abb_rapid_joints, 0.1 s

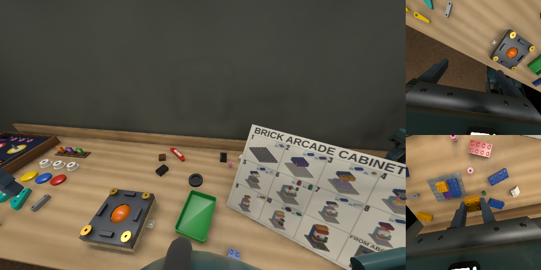R joints 105 81 -105 48 -88 91 -18, 352 -717 991, 0 0 -100, 28 96 0, 30. L joints 149 88 -125 119 105 -110 33, 321 399 1102, 1 -1 -100, 0 -100 1, 110. Torso joints 408. Base. Camera 116 -12 1351, 80 -11 -59, -14 -99 0
T_ROB_R: MoveAbsJ [104.7,81.4,-105.3,47.7,-87.7,90.9,-17.9], vmax, fine, tool0;
T_ROB_R: g_MoveTo 30.4;
T_ROB_L: MoveAbsJ [149.4,87.8,-124.7,119.2,104.5,-109.5,33.4], vmax, fine, tool0;
T_ROB_L: g_MoveTo 110.0;
Set_torso [407.5];
Set_base [0.0,0.0,0.0];

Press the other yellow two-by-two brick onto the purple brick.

T_ROB_R: MoveAbsJ [104.8,81.4,-105.2,47.6,-87.8,91.0,-17.7], vmax, fine, tool0;
T_ROB_R: g_MoveTo 20.4;
Set_base [0.0,-0.1,0.0];
